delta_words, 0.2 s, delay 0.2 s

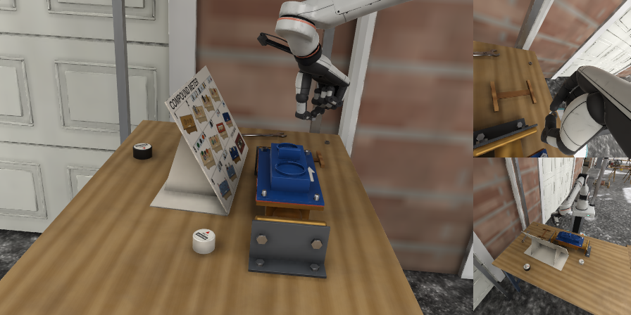R 221 337 1055, 0 100 1, 73 -1 68, 2, tips 25 49 155, 26 82 157, 9 64 89, -14 61 80, -31 59 73. Base. Camera 516, 2 40 92, 100 -6 0

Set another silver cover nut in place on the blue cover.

R left 8 up 2 near 103 cw 2 close 2t501506498i501494497m500500500r500500500l501499501 B500500500
